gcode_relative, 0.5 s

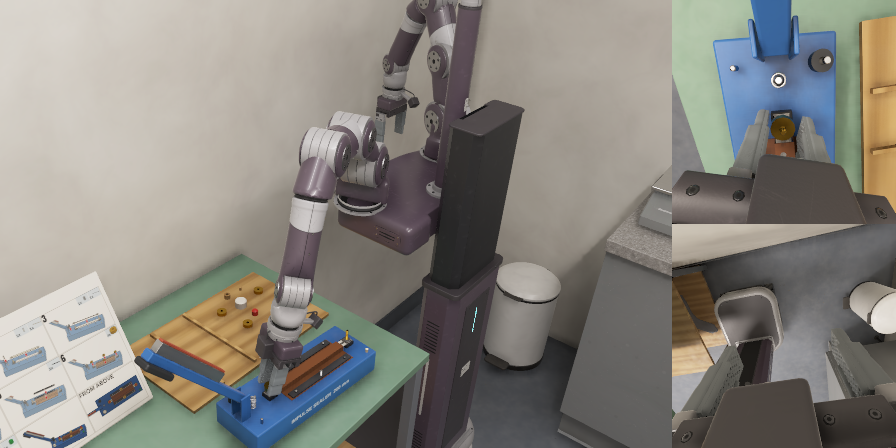R 303 -279 253, 0 0 -100, 0 -100 0, 94. L -64 633 96, 8 22 -97, 95 -32 1, 31. Base. Camera -810 1409 1127, 52 -68 -51, -77 -63 5

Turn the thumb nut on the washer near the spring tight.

T1 G91 G1 X-0.1 Y0.5 Z0.2
T2 G91 G1 X-1.5 Y-0.5 Z-3.5 A-11.3 B3.8 C16.0 S31.4
